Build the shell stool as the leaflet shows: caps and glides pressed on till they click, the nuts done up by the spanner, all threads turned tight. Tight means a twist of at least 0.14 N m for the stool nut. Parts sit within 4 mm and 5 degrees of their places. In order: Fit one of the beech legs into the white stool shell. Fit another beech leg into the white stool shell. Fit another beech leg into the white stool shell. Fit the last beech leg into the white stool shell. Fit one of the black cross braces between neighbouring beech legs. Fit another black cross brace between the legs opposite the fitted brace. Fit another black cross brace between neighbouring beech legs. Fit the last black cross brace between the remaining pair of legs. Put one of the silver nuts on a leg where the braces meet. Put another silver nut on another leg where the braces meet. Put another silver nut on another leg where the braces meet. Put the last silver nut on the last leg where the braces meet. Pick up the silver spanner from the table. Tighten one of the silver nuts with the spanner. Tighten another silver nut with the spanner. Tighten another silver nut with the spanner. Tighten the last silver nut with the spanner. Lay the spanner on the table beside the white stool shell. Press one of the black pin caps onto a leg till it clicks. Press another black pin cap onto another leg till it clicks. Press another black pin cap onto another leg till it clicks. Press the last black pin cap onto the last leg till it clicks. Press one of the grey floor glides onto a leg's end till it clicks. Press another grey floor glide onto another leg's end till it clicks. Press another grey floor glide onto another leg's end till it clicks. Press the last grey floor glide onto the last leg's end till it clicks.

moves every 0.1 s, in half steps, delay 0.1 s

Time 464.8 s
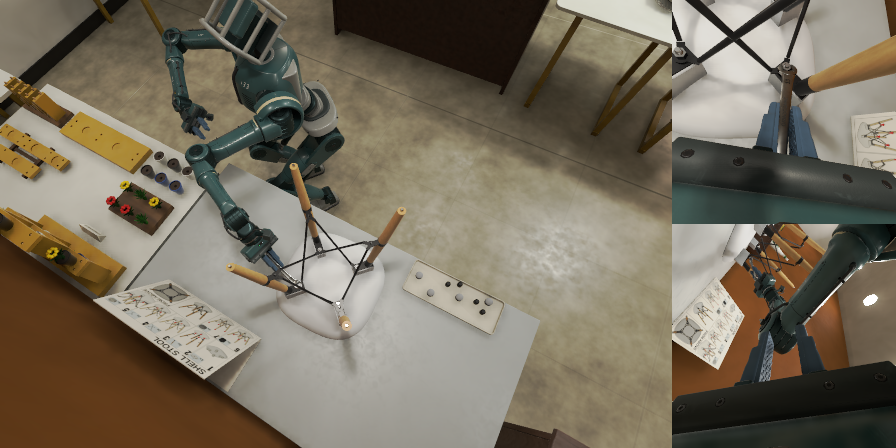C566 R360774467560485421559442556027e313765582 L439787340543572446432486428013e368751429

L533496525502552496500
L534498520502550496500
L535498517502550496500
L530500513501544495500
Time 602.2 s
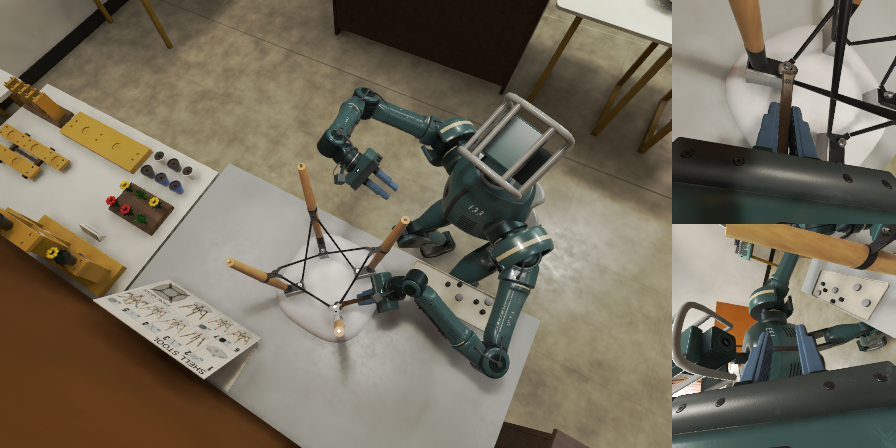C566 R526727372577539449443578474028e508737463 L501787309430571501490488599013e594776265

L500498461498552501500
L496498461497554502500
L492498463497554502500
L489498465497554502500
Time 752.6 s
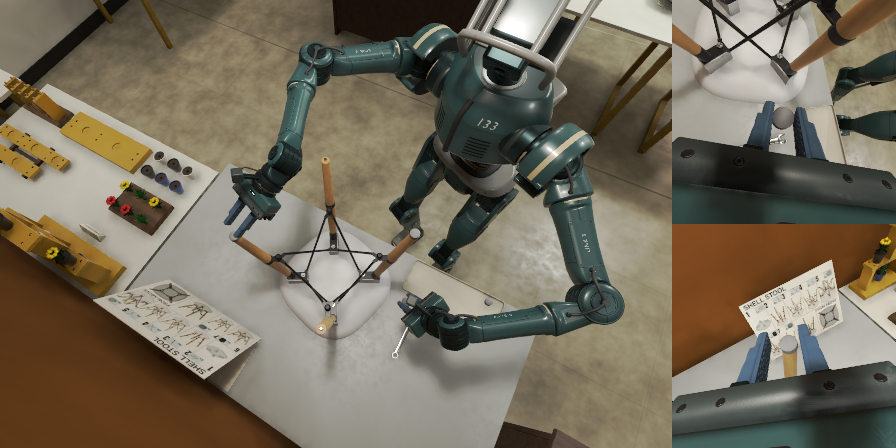C566 R425700335435553446435499576033e476672439 L527751302457578546571498570024e624702290

L418416462497452502500
L420414461499450503500
L420414461500450504500
L422412460499450505500e450460497
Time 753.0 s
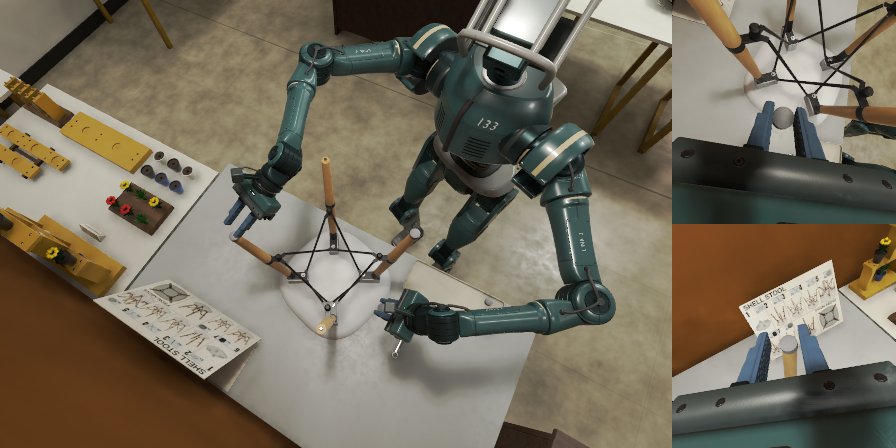C566 R425700335435553446435499576033e476672439 L507730292440577523537500593024e615696289

L425410458499450505500e449454499
L429410457500450507500
L433412460500450507500
L440418463500454507500
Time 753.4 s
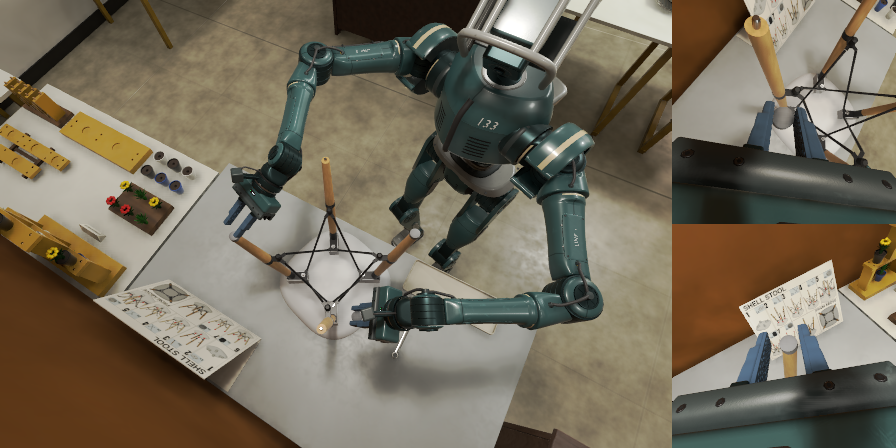C566 R425700335435553446435499576033e476672439 L494712284433574502505501600024e603687290

L453432470501462506500
L466450478500470504500
L483472487499484503500
L495492496
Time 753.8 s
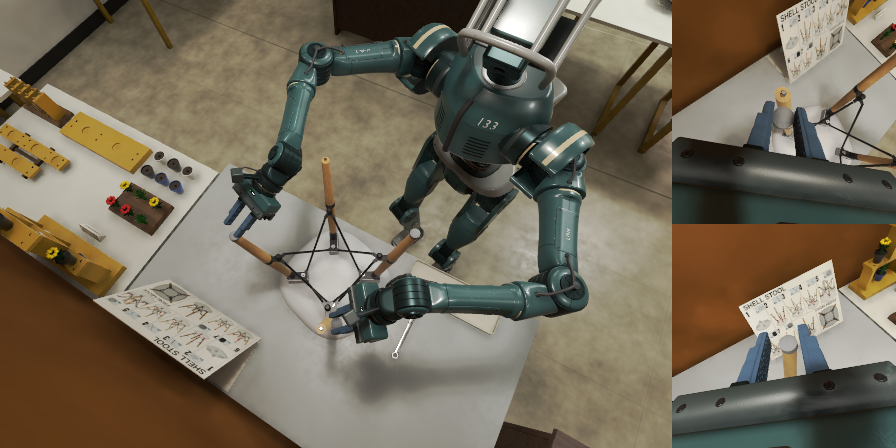C566 R425700335435553446435499576033e476672439 L486701279431572488483500599024e596681292

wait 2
L500500500500500500500
L500500500
L495500499
L482498497
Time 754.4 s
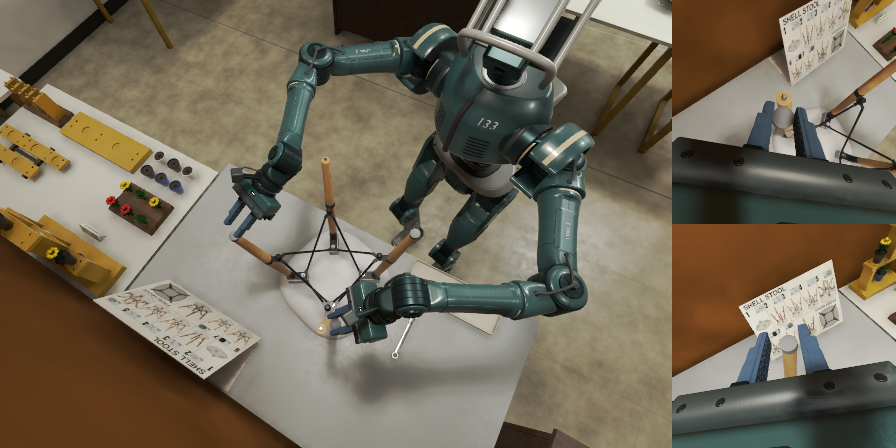C566 R425700335435553446435499576033e476672439 L485701279431571488483500598024e595681292

L469498495
L461498492501498502500
L466504494
L482512497
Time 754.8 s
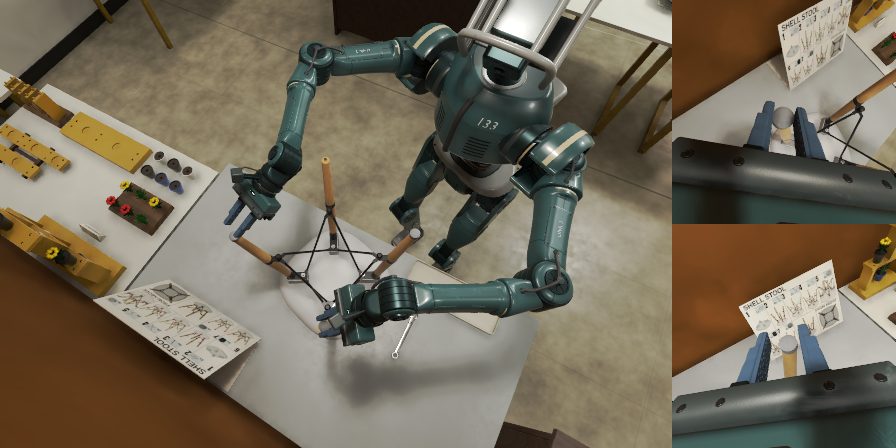C566 R425700335435553446435499576033e476672439 L478701278431571488482499598024e588681295

L496514498
L500510500
L500510500
L500514500
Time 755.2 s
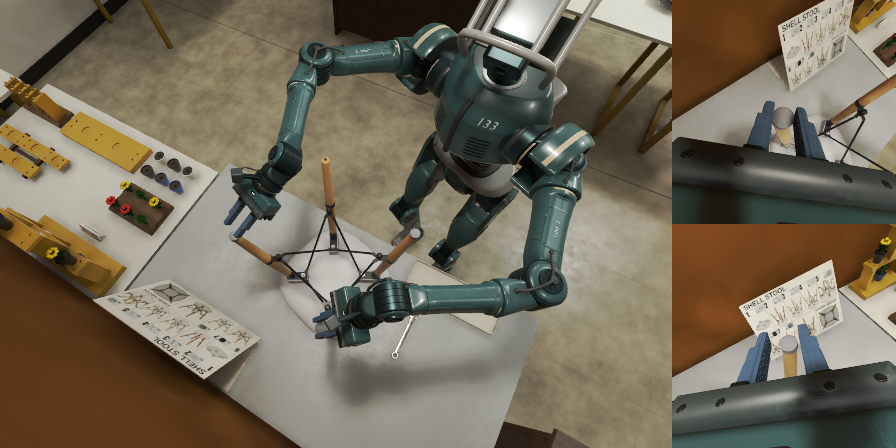C566 R425700335435553446435499576033e476672439 L477703278431571488482499598024e587682295

L500516500
L500516500
L501518502
L500524500
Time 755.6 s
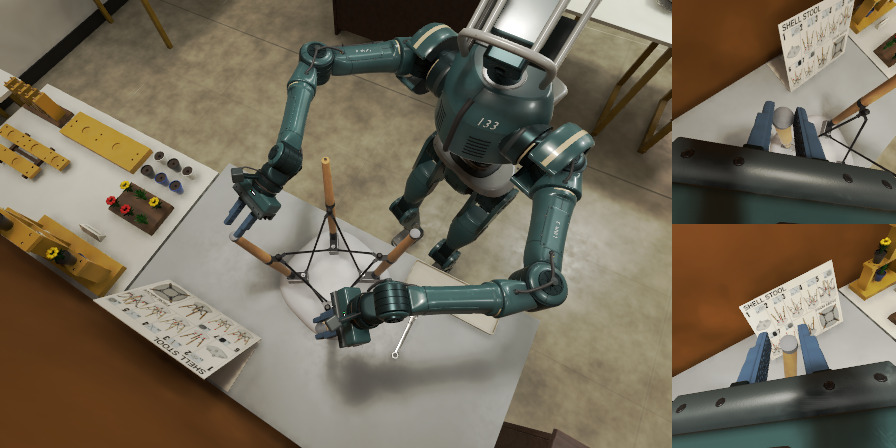C566 R426699335435553446435499576033e476672439 L477705278430570487482500598024e588683294

L500528500
hold
hold
L500516500501500497500
L500504500500500500500
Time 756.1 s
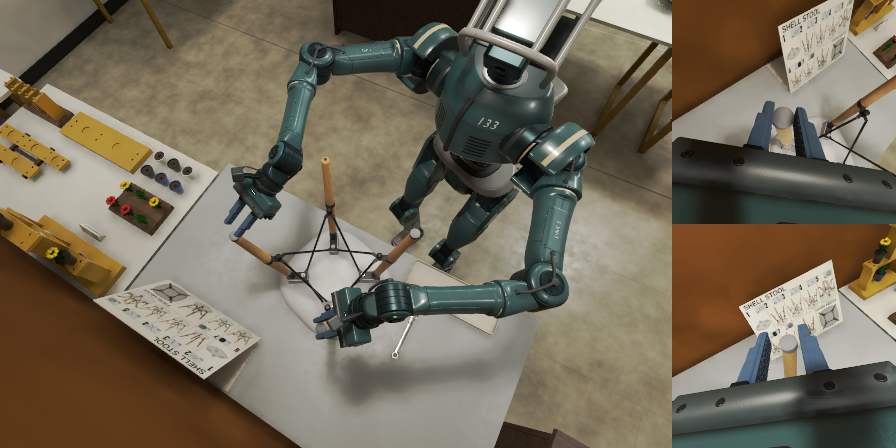C566 R426700335435553446435499576033e476672439 L478705278429569487482500598024e589684294

L500498500
L500494500
L500492500
hold
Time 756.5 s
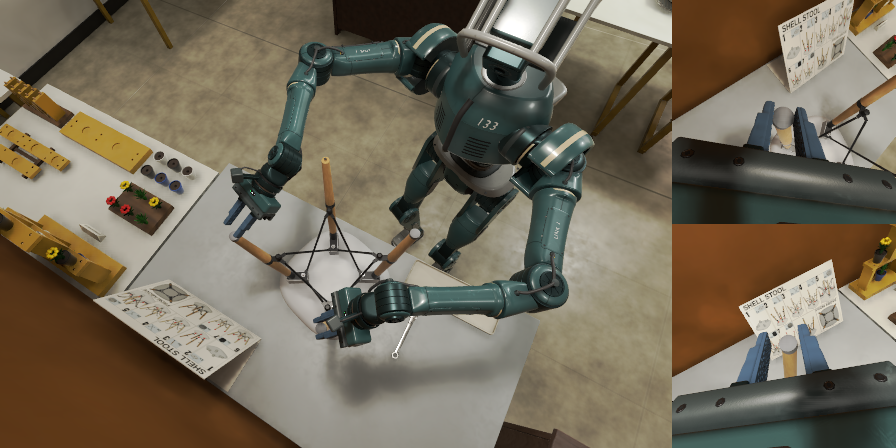C566 R425700335435553446435499576033e476672439 L478705278429570487482499598024e589683294

hold
L500496500500500500510
L500498500500500500509
L500500500
hold
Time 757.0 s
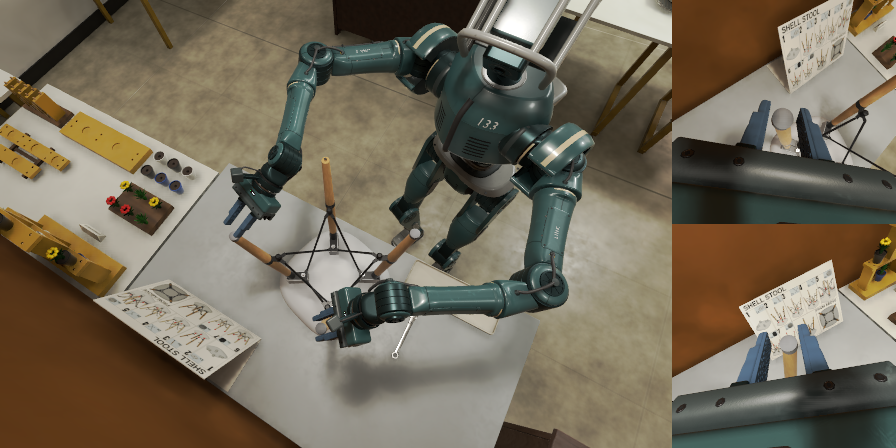C566 R425699335435553446435499576033e476672439 L477705278429570487482499598033e589683294

hold
hold
hold
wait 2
L508474502
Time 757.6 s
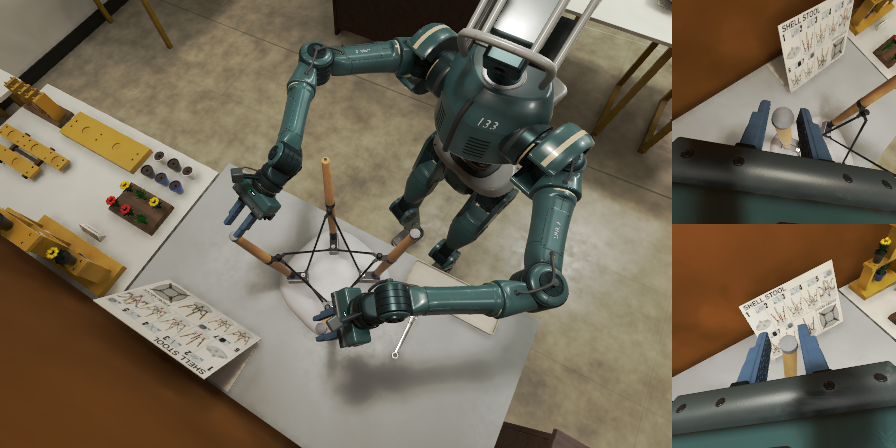C566 R425700335435553446435499576033e476672439 L478705278429570487482499598033e589683294

L518452503498502501505
L533466509500508500500
L546502515501518497500
L559540519501530497500
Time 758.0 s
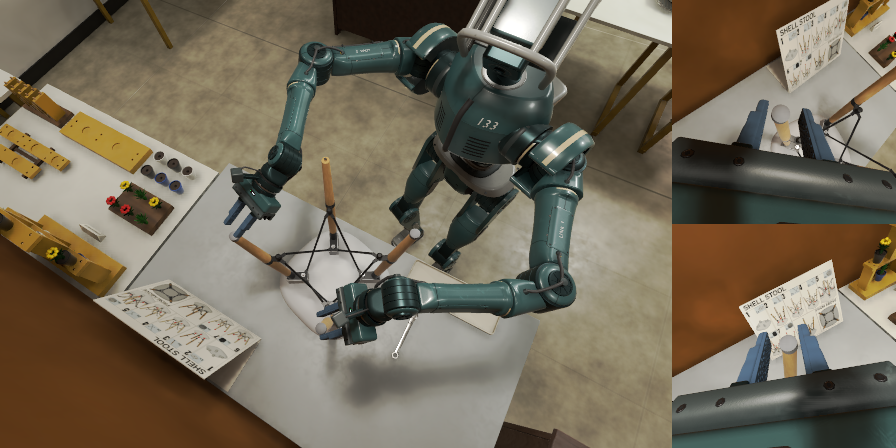C566 R425700335435553446435499576033e476672439 L483699279429570490486500599038e595682292

L571572524501538497500
L578586527501540495500
L579588529501542495500
L581588529500544496500e570534497
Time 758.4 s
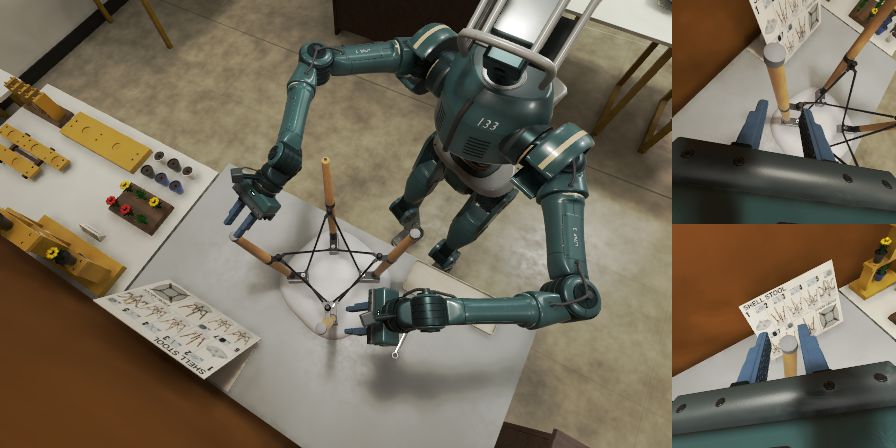C566 R425700335435553446435499576033e476672439 L499714284431572510514500599038e611691289

L584586530501544497500e567528501
L587582531502544496500
L590582532501542497500
L590580532501542497500
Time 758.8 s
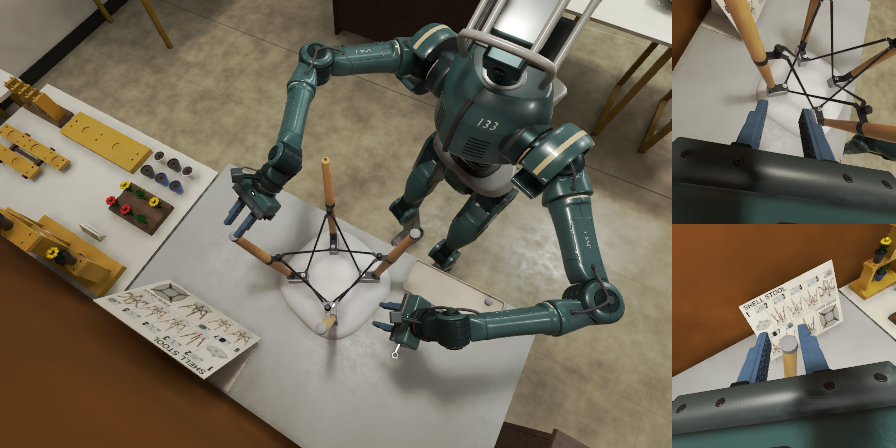C566 R425700335435553446435499576033e476672439 L517733291440574531545500589038e625698290

L590578529501542497500
L593576530501544497500
L595576529501542497500
L596576526500542500500
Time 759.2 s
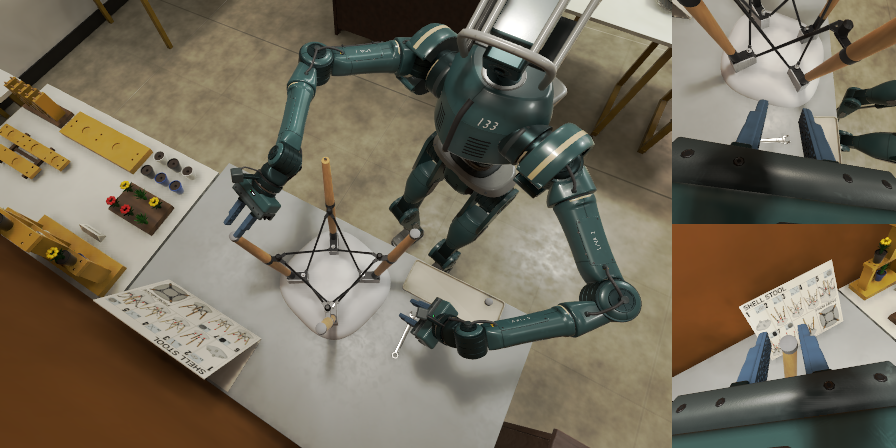C566 R425700335435553446435499576033e476672439 L538751297454575548571499570038e635701292

L596576526501542502500
L597576525502540499500
L597574525502540499500
L597574525503540501500
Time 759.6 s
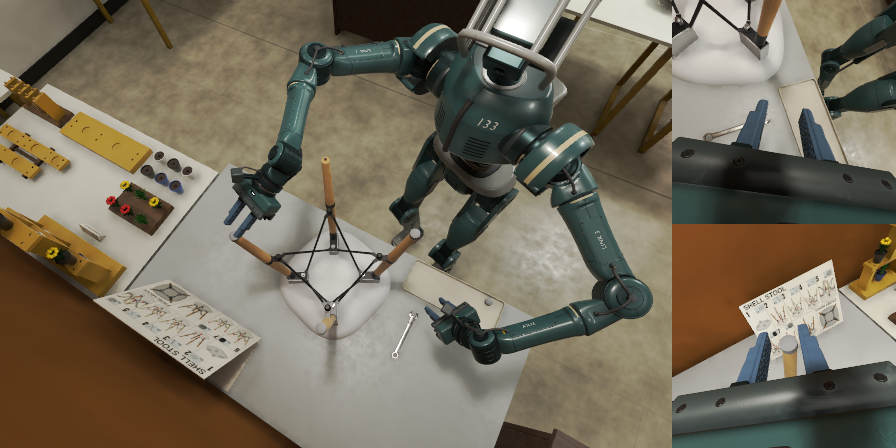C566 R425700335435553446435499576033e476672439 L559768303471575560589498546038e642703294

L598572522501540502500
L598572522501540502500
L597572520503540501500e504504502
L599572519503540501500e501506502
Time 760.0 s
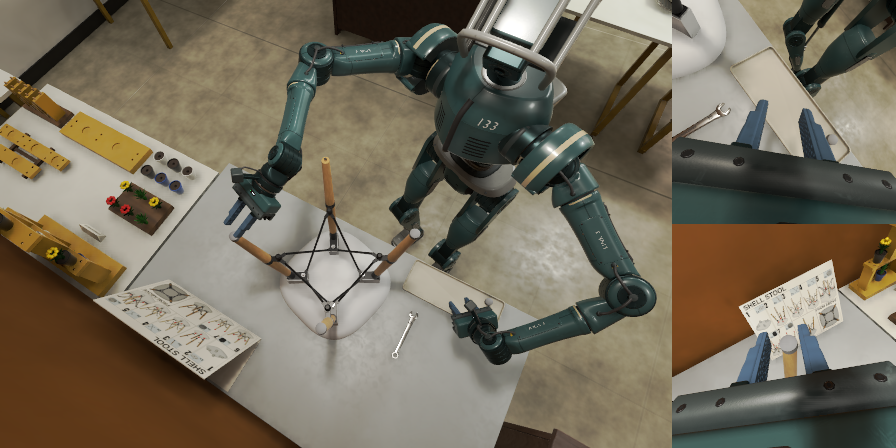C566 R425700335435553446435499576033e476672439 L580784308489574567599499517038e645705296

L598570518501540502500e503516505
L596568519501538502500
L587564515503534501500
L571552512503528501500
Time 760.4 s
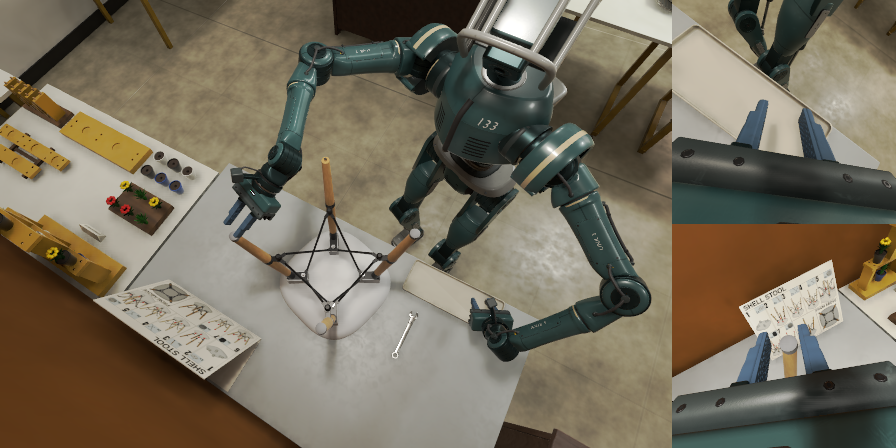C566 R425700335435553446435499576033e476672439 L602799311509573568599500488038e645709297

L553538509501522502500
L528520505500512500500
hold
hold
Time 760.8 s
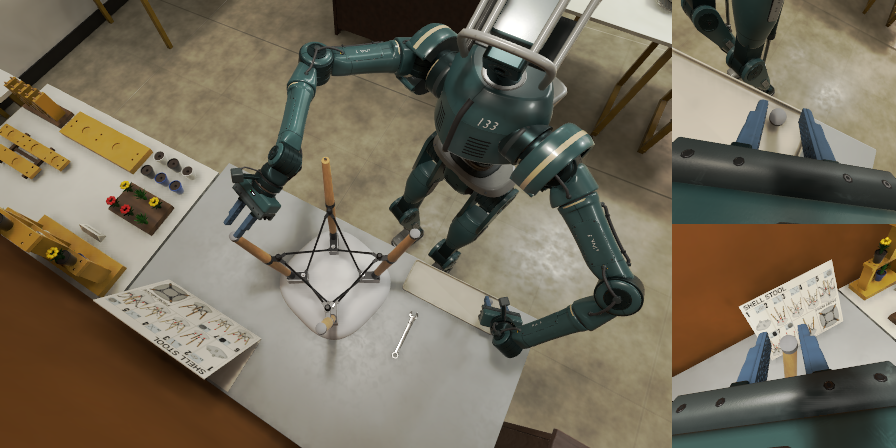C566 R425700335435553446435499576033e476672439 L611806313518572567597500475038e645710297

hold
L499512503
L499526505
L499538510
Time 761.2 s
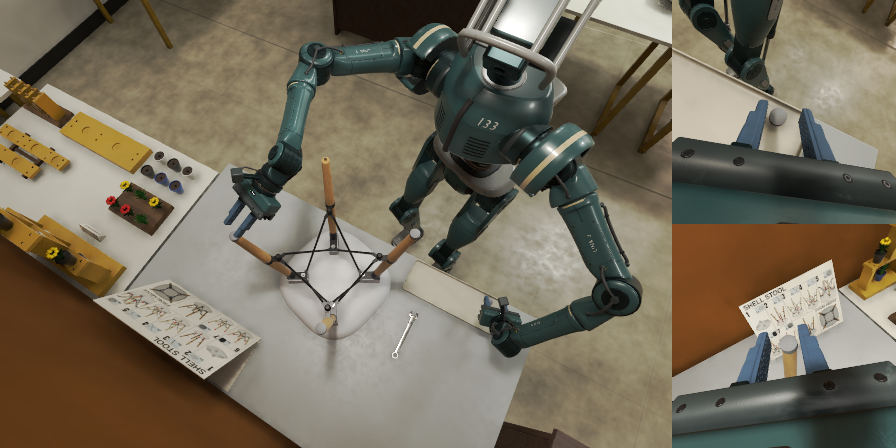C566 R425700335435553446435499576033e476672439 L611809314518572567597500475038e644712298

L497542511
L499534510
L500522504
L501512502
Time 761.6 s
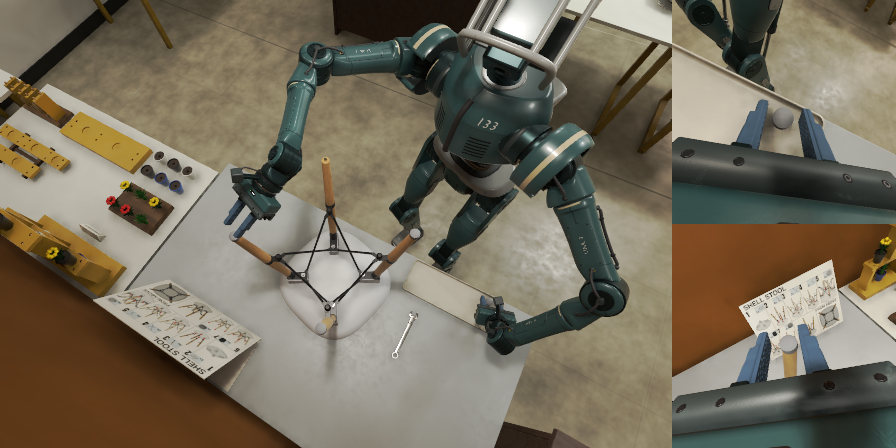C566 R425700335435553446435499576033e476672439 L611816315518572567597500475038e641717298

hold
hold
L500500500498500501462
hold
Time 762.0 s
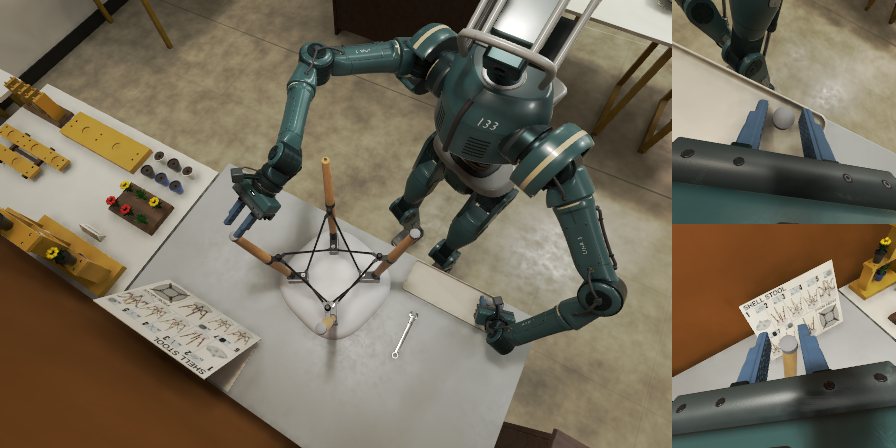C566 R425700335435553446435499576033e476672439 L611817315517572567597500475035e641717299

hold
hold
hold
hold
R488496507489500493500 L499472498
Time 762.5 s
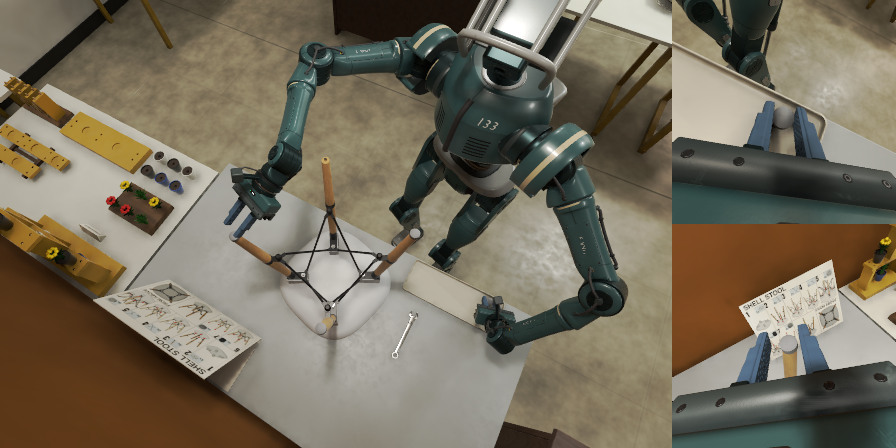C566 R425700335435553446435499576033e476672439 L611817315517572567597500475024e641717299

R471494514478500485500 L496442500
R452496530468502481500 L480420514500498500500
R442498540466504480500 L464410530499496498500
R445500541473506485500 L448414542499494498500
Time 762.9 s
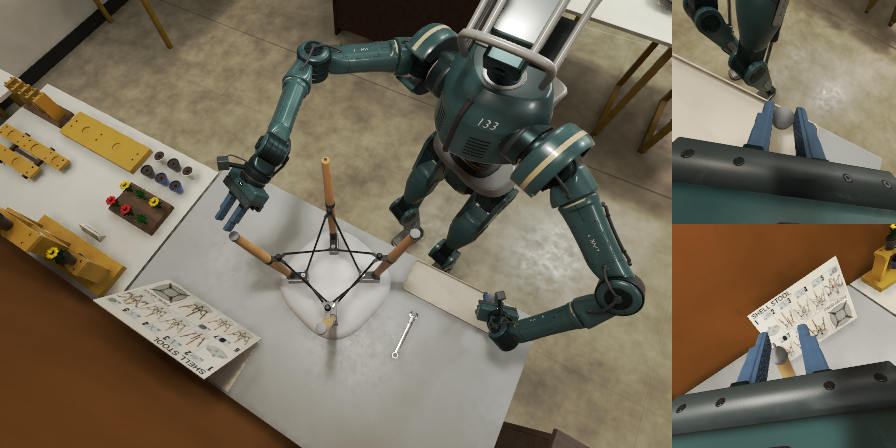C566 R416699341440548436438523575033e473677447 L607801319517573566597499476024e647707297

R459500533481506490500 L435422551500492500500
R478500517 L427426558500492500500
R492500507497500499500 L425428559499490498500
L427430558499490498500
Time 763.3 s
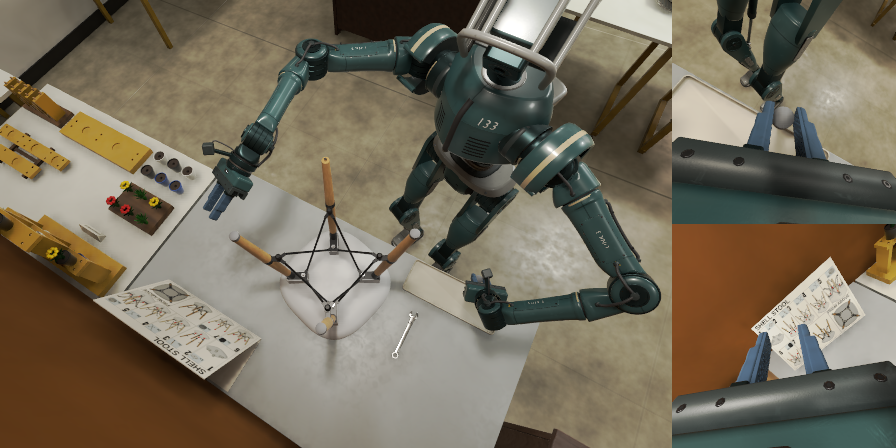C566 R410699346441545433441533574033e472680451 L591784331513574566598499483024e648704297

L428426560498490501500e478496490
L428424560498490501500e471494486
L430422559498488501500e468500488
L433420557498488501500
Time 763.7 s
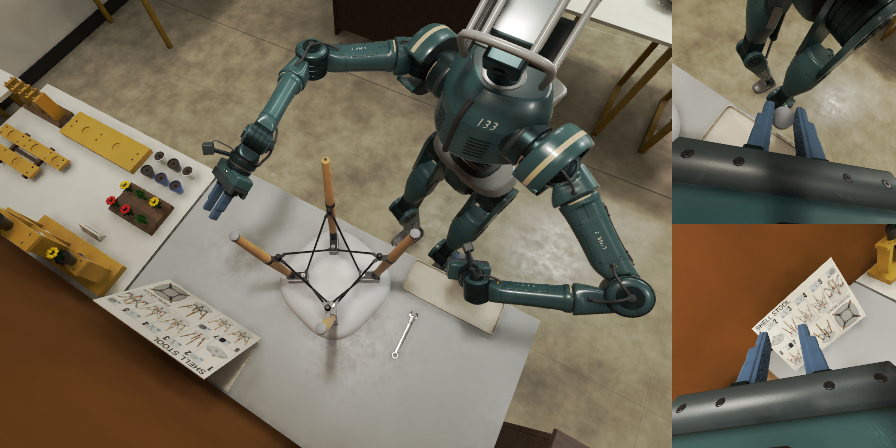C566 R410698346441545433441533574033e472680451 L576767344507575566600499490024e642703294

L436420557497488502500
L437418559497488502500
L440418560497486502500
L437418559498486504500
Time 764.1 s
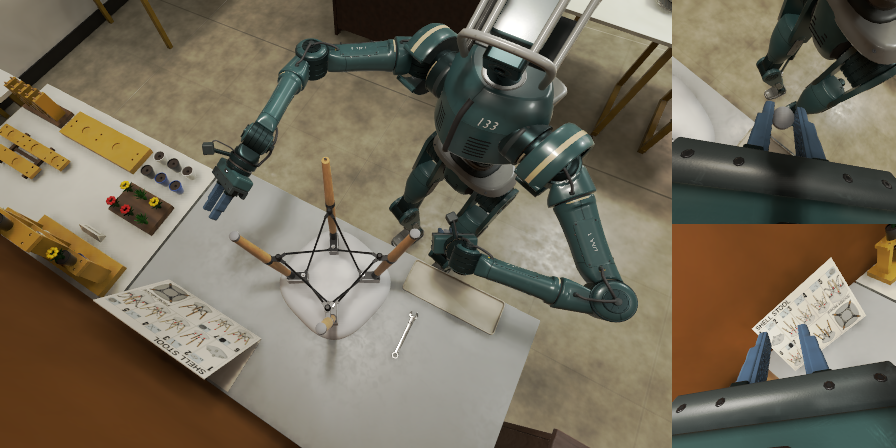C566 R410699346441545433441533574033e472680451 L562749358500577564600500500024e630704291

L434420558499486503500
L428422555499486503500e405488492
L420426550499486503500e397476497
L413432541501486502500e396478507
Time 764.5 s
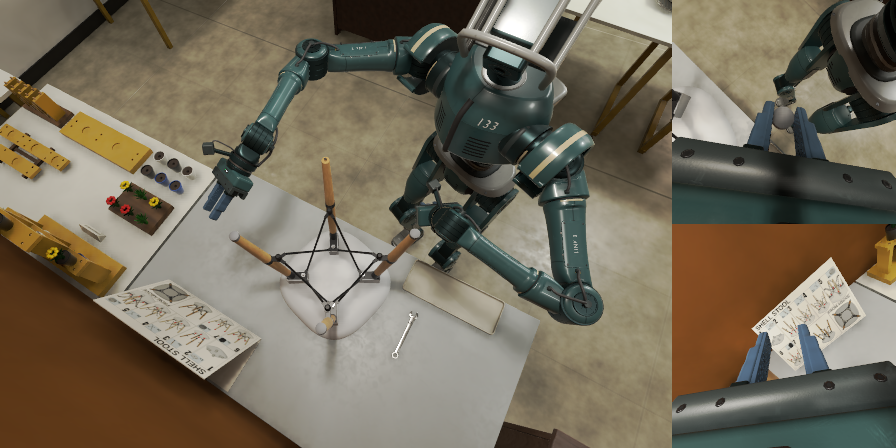C566 R410699346441545433441533574033e472680451 L547732370492578562599503510024e609702290

R500500500 L404438534503488501500e400480514
L396446528504488500500
L391452523504488500500
L392454521505488501500
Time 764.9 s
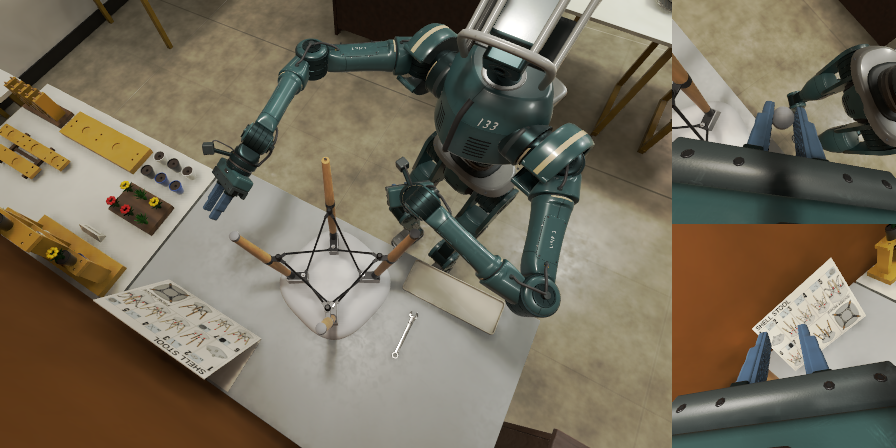C566 R410699346441545433441533574033e472680451 L524719377487576563598502518024e587697295

L390456517505486501500
L389458515504486500500
L390458517504488500500
L394460517504488500500
